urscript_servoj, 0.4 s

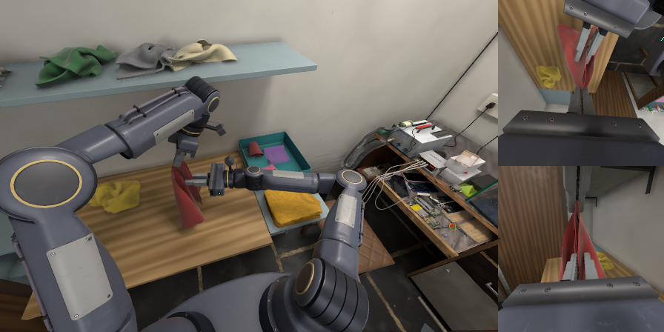R joints 43 80 72 110 7 10 75, 486 66 1075, 24 97 1, 97 -24 5, 12. L joints -23 43 24 66 -52 111 -46, 485 80 1170, -1 50 -87, -100 -1 0, 2. Torso joints 557. Base. Camera 50 -23 1571, 65 -19 -73, -28 -96 0
servoj([0.7538, 1.4040, 1.2594, 1.9126, 0.1220, 0.1809, 1.3063]) # right
rq_move(226) # right
servoj([-0.3966, 0.7562, 0.4276, 1.1442, -0.9013, 1.9358, -0.7958]) # left
rq_move(249) # left
set_torso([0.557])
set_base([0.000, 0.000, 0.0000])

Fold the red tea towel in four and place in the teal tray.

servoj([0.7572, 1.3989, 1.2581, 1.8922, 0.1243, 0.2064, 1.3070]) # right
rq_move(228) # right
